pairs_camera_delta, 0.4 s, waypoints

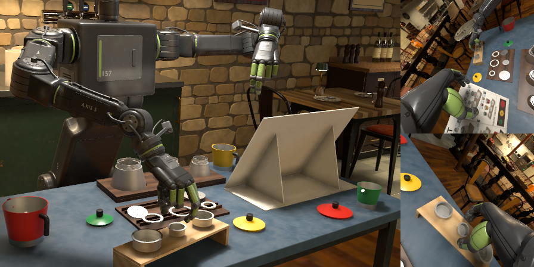R -53 178 1128, -3 97 24, 87 15 -48, 51, tips 15 14 124, 23 80 125, 6 80 125, -10 40 66, -21 39 60. L 168 -136 1472, -6 96 26, 20 -25 95, 63, tips 15 -7 125, 24 -86 125, 7 -86 125, -10 -40 66, -22 -39 60. Base. Camera 567, 6 -96 -26

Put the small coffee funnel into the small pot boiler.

R: position x=+1 y=+10 z=-11 rotation rx=-0.6 ry=+1.3 rz=+0.2 grip=-1 thumb thumb_x=+0 thumb_y=+0 thumb_z=+0 index index_x=+0 index_y=-1 index_z=+0 middle middle_x=+0 middle_y=+0 middle_z=+0 ring ring_x=-1 ring_y=+0 ring_z=+0 little little_x=+0 little_y=+0 little_z=-1 | L: position x=+0 y=+0 z=+0 rotation rx=+0.0 ry=+0.0 rz=+0.1 thumb thumb_x=+0 thumb_y=+0 thumb_z=+0 index index_x=+0 index_y=-1 index_z=+0 middle middle_x=+0 middle_y=+0 middle_z=+0 ring ring_x=+0 ring_y=+0 ring_z=+0 little little_x=+1 little_y=+0 little_z=-1 | base forward=+0 left=+0 turn_left=+0.0
